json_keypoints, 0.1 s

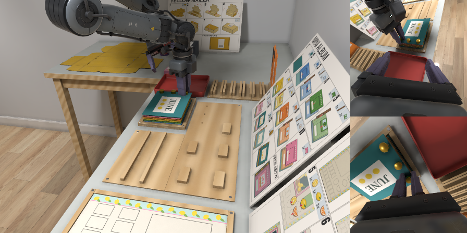R 328 -99 50, 1 0 -100, 88 48 1, 17. L 325 58 107, -14 -82 -55, -82 41 -40, 94. Base. Camera -50 -876 463, 34 79 -52, 90 -43 -5
{"right": {"points": [327.2, -98.9, 170.0, 311.6, -107.7, 49.8, 344.3, -89.9, 50.1]}, "left": {"points": [341.6, 156.2, 173.6, 278.7, 80.9, 84.0, 372.1, 34.5, 130.1]}, "base": [0.0, 0.0, 0.000]}

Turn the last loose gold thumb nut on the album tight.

{"right": {"points": [326.1, -98.0, 169.0, 315.9, -98.2, 49.0, 335.9, -98.5, 48.9]}, "left": {"points": [340.9, 155.7, 173.4, 277.9, 80.4, 83.9, 371.3, 34.0, 129.9]}, "base": [-0.1, -0.1, 0.000]}
